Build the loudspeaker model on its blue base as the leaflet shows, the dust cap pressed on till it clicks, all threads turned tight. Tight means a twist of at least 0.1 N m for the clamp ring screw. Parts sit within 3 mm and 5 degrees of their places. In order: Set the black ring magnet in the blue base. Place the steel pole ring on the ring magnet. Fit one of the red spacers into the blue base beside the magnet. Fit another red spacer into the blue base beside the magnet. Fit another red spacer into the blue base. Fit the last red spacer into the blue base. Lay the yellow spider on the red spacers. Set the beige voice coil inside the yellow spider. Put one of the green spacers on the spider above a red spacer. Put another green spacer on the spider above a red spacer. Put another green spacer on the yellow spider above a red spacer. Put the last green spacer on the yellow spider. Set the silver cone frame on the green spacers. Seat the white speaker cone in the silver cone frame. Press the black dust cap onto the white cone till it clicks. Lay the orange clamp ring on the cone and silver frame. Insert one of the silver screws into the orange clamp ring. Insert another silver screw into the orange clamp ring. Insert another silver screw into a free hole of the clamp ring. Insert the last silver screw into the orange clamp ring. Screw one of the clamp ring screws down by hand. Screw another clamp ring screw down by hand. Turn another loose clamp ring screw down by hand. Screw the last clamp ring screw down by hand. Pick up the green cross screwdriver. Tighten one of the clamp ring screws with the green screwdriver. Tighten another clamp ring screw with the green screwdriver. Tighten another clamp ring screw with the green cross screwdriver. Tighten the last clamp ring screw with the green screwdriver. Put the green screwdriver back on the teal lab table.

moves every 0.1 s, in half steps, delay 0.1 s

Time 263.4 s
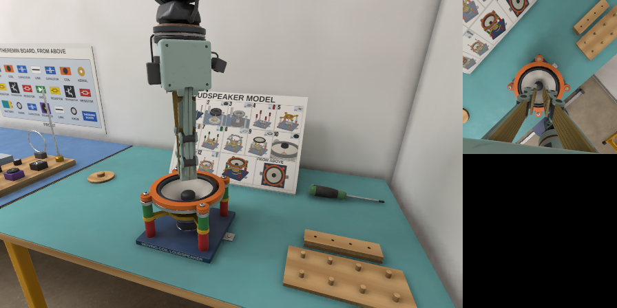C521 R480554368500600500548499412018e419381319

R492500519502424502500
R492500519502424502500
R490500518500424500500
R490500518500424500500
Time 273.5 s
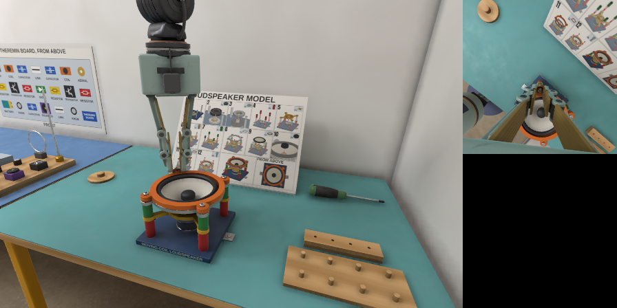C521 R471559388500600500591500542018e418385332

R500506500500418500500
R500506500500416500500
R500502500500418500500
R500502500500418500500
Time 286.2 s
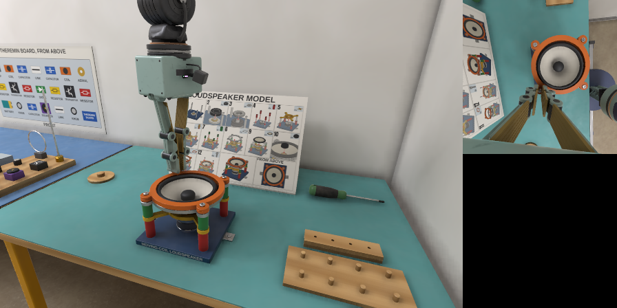C521 R471560388500600500441500419009e418385332

R500502500500582500500
R500502500500584500500
R500502500502584500500
R500502500502582500500
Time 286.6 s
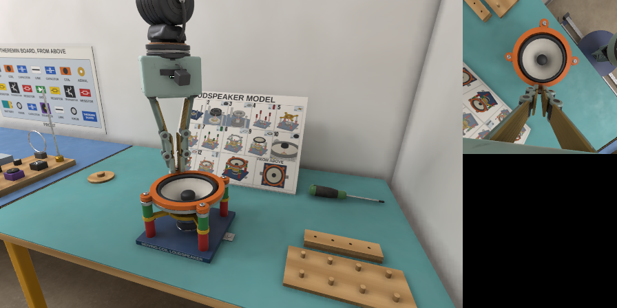C521 R471560388500600500405500469009e418385332

R500502500500564500500
R500502500500532500500
hold
hold
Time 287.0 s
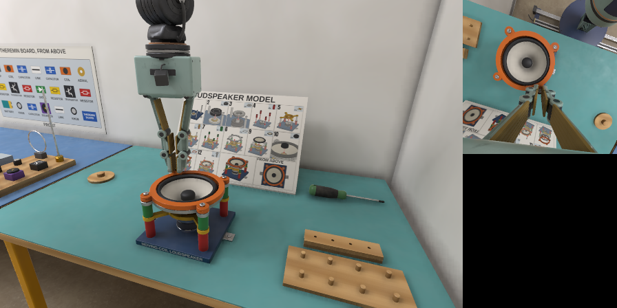C521 R471560388500600500401500514009e418385332

R500502500500498500509
hold
hold
hold
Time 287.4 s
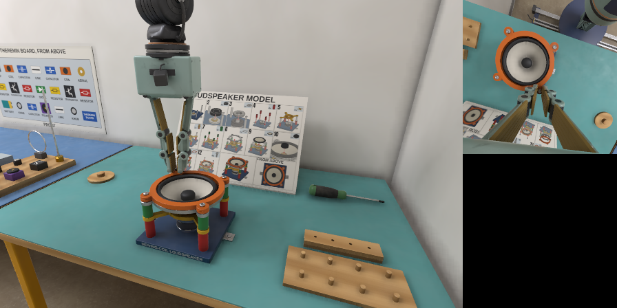C521 R471560388500600500401500514018e418385332

R500502500500492500500
R500500500500464500500
R500500500500434500500
R500500500500418500500
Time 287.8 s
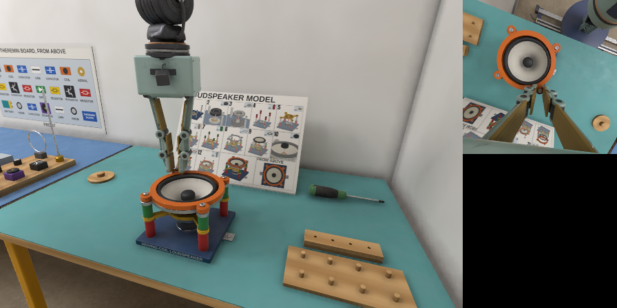C521 R470560388500600500400500503018e418385332

R500500502500416500500
R502500500500416500500
R502500500500416500500
R500500500500416500500
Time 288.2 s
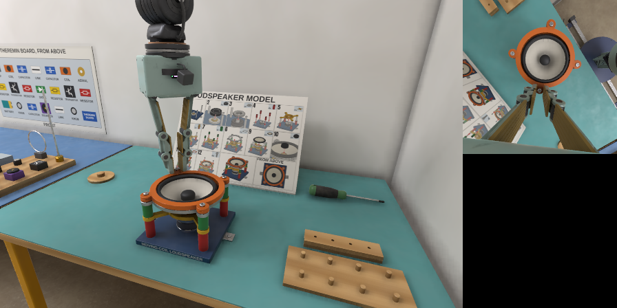C521 R470559388500600500417500445018e418385332

R500500500500418500500
R500500500500418500500
R500500500500418500500
R500500500500418500500
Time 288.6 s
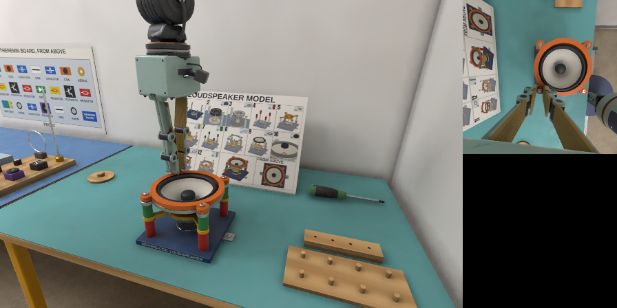C521 R471559388500600500465500406018e418385332

R500500500500418500500
R500500500500418500500
R500500500500418500500
R500500500500418500500
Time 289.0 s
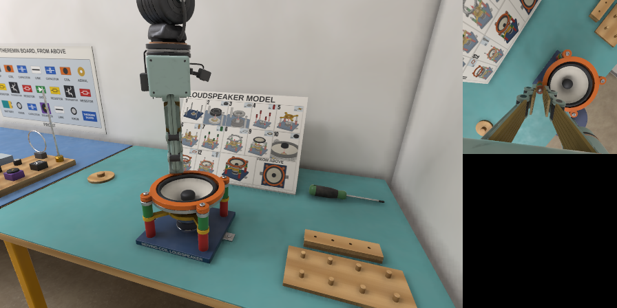C521 R470559388500600500526500403018e418385332

R500500500500418500500
R500500500500418500500
R500500500500416500500
R500500500500418500500
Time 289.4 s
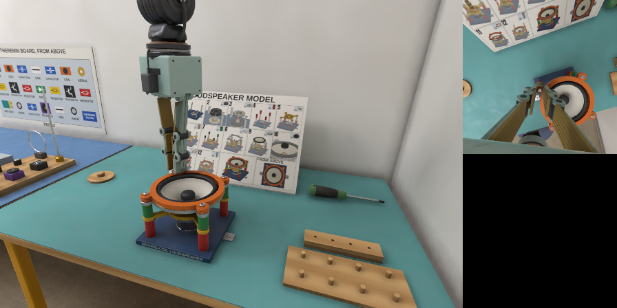C521 R470559388500600500577500436018e418385332

R500500500500418500500
R500500500500418500500
R500500500500418500500
R500500500500418500500
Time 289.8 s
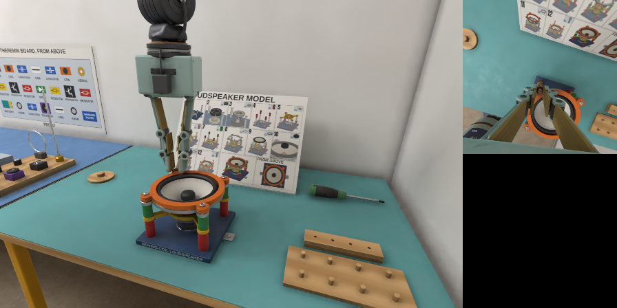C521 R471559388499600500600501501018e418385332

R500500500500418500500
R500502500500418498500
R500504500500418498500
R500504500500418500500
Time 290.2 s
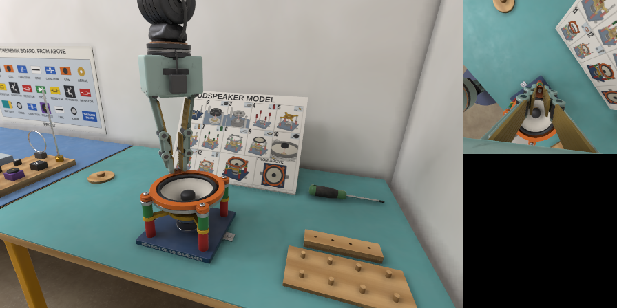C521 R471560388500600500580500559018e418385332

R500504500500418500500
R500504498500418500500
R502504498500418500500
R502504500500418500500
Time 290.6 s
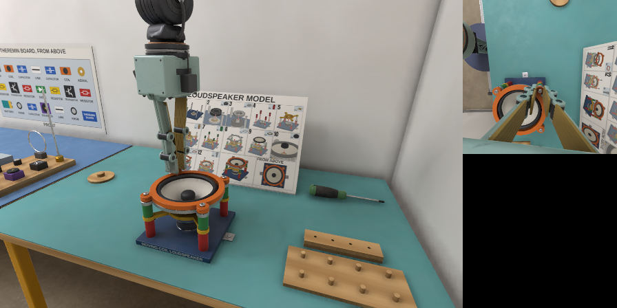C521 R470560388500600500538500592018e418385332

R502504500500422500489
R502504500500452500500
hold
hold
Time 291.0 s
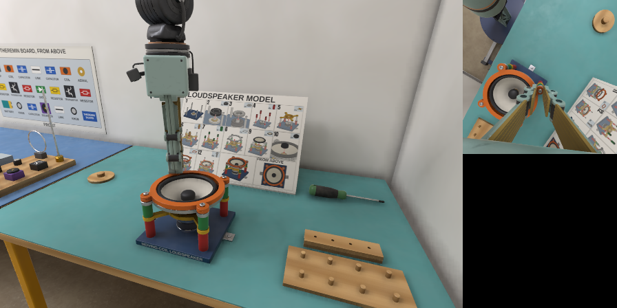C521 R471560388500600499487501599010e418385332

hold
R500502500500500500500
R500502500500506500497
R500502500500536500500
R500502498500568500500
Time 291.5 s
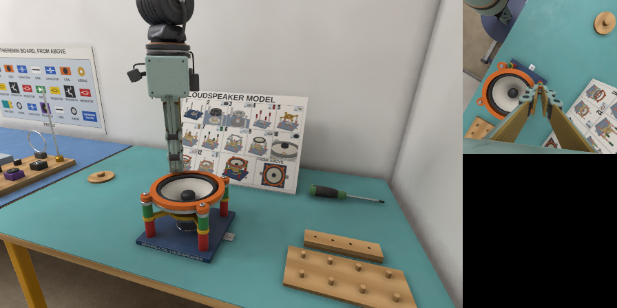C521 R471560388500600500491500600010e418385332

R500502498500584500500
R500502498500584500500
R500502500500586500500
R500502500500586500500
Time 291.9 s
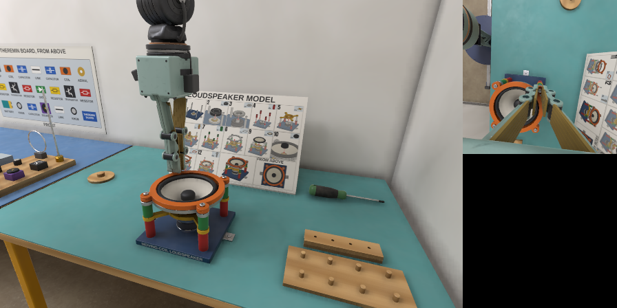C521 R471560388500600500541500591010e418385332

R500502498500586500500
R500502498500584500500
R500502498500584500500
R500502500500586500500
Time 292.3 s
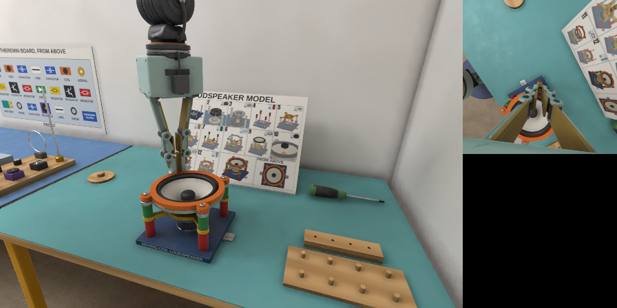C521 R471560388500600500587500550010e418385332

R500502498500586500500
R500502498500584500500
R500502498500584500500
R500502500500584500500
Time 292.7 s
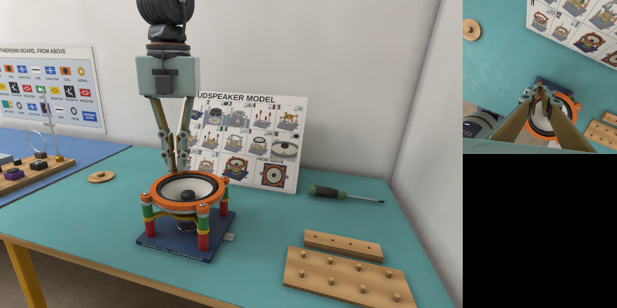C521 R471560388500600500599500490010e418385332

R500502500500586502500
R500502500500586502500
R500502498500584500500
R500502498500584500500
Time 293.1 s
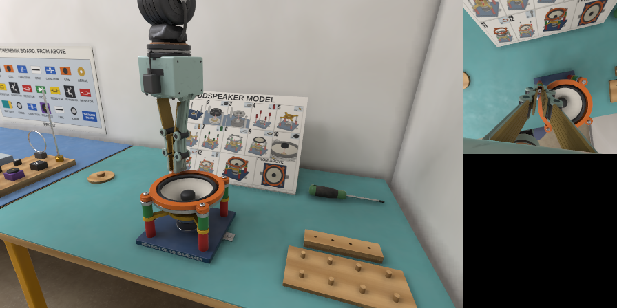C521 R471560388500600500574500433010e418385332

R500502498500584500500
R498502500500584500500
R498502500500584500500
R500502500500584502500
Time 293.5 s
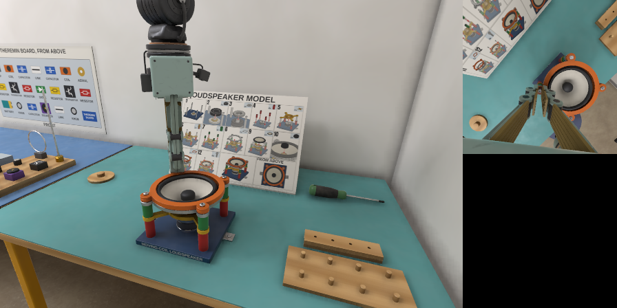C521 R471560388500600500521500402010e418385332

R500502500500584502500
R500502500500582500500
R498502500500582498500
R498502500500584500500
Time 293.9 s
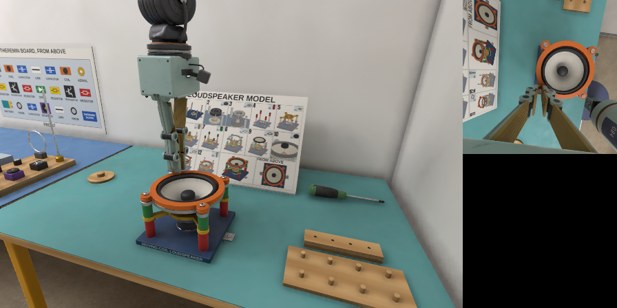C521 R471560388500600500454500411010e418385332

R500502500502584500500
R500502500502584500500
R500502500500584500500
R500502500500584502500
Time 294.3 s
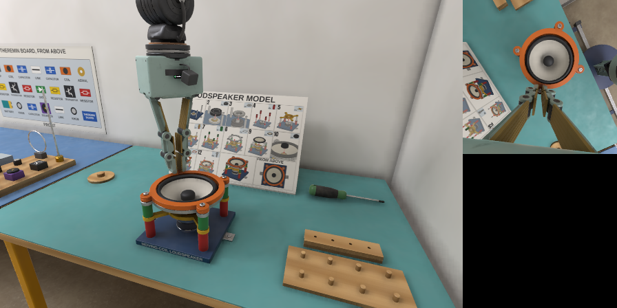C521 R471560388500600500414501448010e418385332

R500502500500584500500
R500502500500580500500
R500502500500550500500
hold
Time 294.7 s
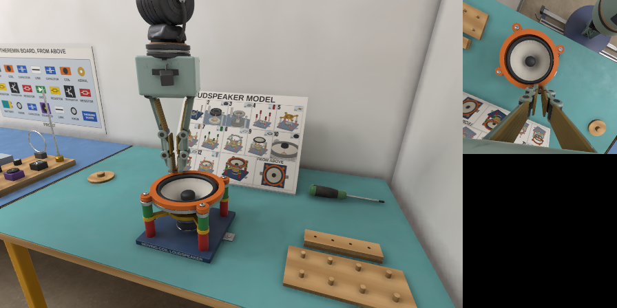C521 R471560388500600500400500507010e418385332

hold
hold
R500502500500500500508
hold
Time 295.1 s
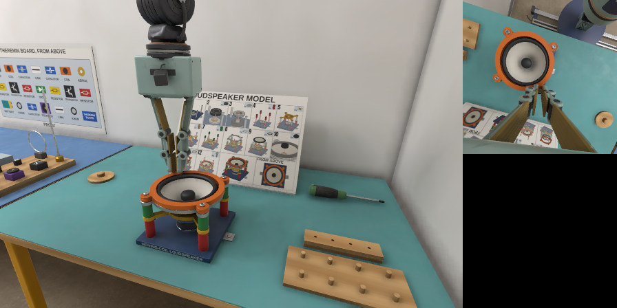C521 R471560388500600500401500515011e418385332

hold
hold
R500502500500480500500
R500500500500446500500
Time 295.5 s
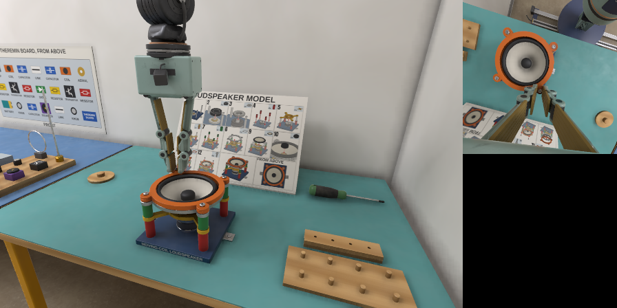C521 R471560388500600500401500514017e418385332

R500500500500424500500
R500500502500416500500
R500500502502416500500
R500500500500416500500
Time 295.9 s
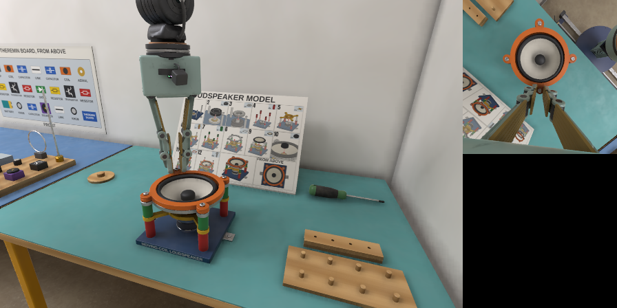C521 R470559388500600500412500453018e418385332

R500500498500418500500
R500500500500418500500
R500500500500418500500
R500500500500418500500
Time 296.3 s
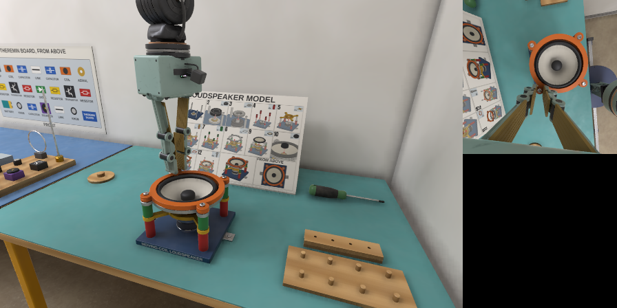C521 R471559388500600500449500414018e418385332

R500500500500418500500
R502500500500418500500
R500500500500418500500
R500500500500418500500
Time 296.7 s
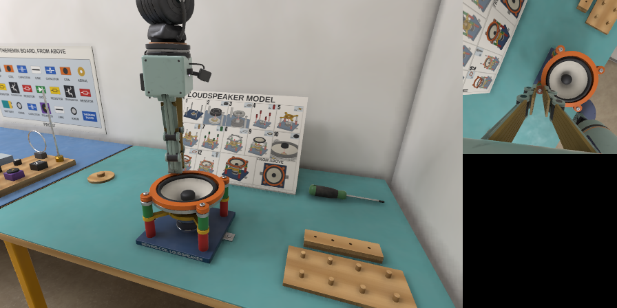C521 R471559388500600500508500400018e418385332

R500500500500418500500
R500500500500416500500
R500500500500418500500
R500500500500418500500
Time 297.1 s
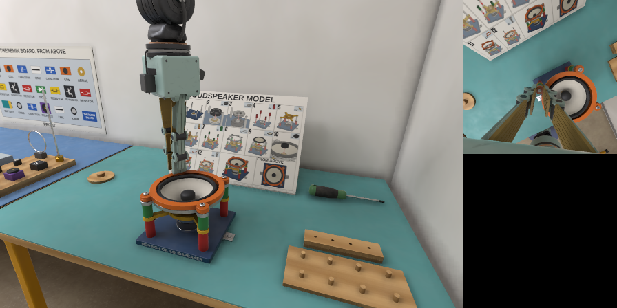C521 R470559388500600500571500429018e418385332

R500500500498418500500
R500500500498418500500
R500500500500418500500
R500500500500416500500
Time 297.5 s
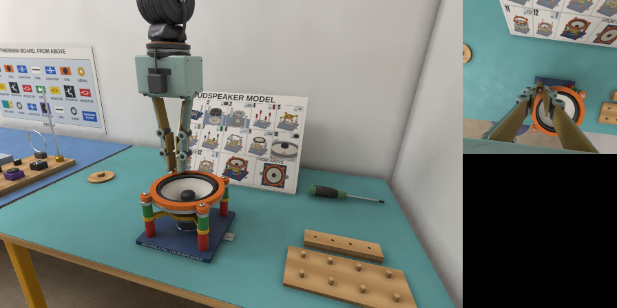C521 R471559388500600500597500476018e418385332

R500500500500418500500
R500500500500418500500
R500500500500418500500
R500502500500418500500
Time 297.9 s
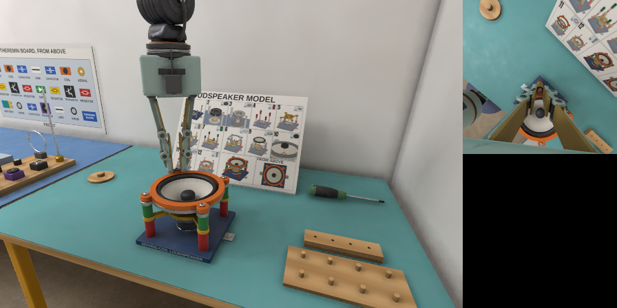C521 R471559388500600500593500537018e418385332

R500504500500418500500
R500504500500418500500
R500504500500418500500
R500504500500418500500
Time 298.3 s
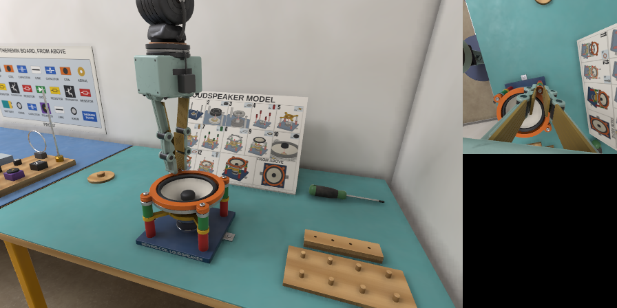C521 R470560388500600500554500584018e418385332

R502504498500418500500
R502504500500418500500
R502504500500436500489
R500504500502468500500
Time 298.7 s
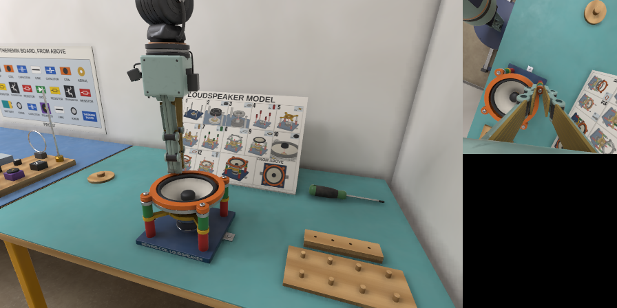C521 R470560388500600499497501600018e418385332

hold
R502502500
hold
hold
R500502500500520500500
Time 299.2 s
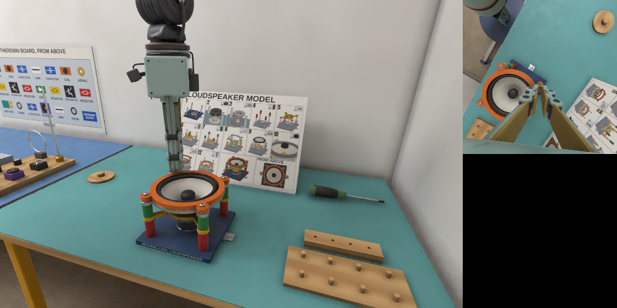C521 R470560388500600500488500599009e418385332

R500502500500552500500
R500502500500578500500
R500502498500586500500
R500502498500586500500
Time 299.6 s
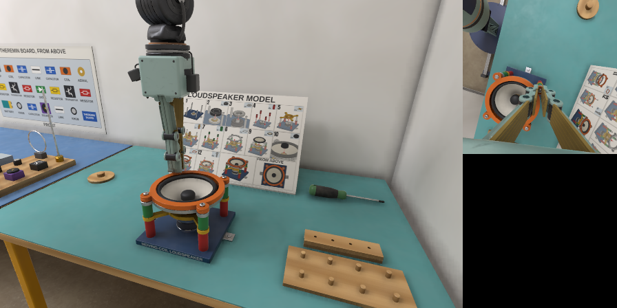C521 R470560388500600500520500598009e418385332

R500502498500584500500
R500502498500586500500
R500502498500586500500
R500502498500586500500
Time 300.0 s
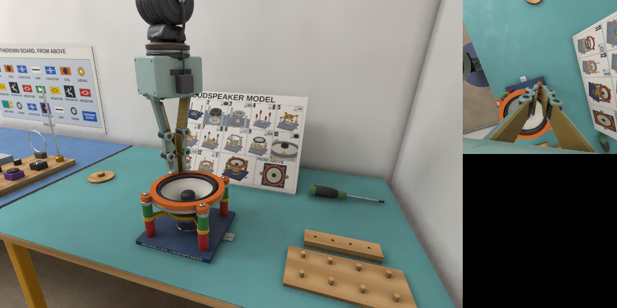C521 R471560388500600500579500561009e418385332

R500502498500584502500
R500502498500584502500
R500502498500586500500
R500502498500586500500
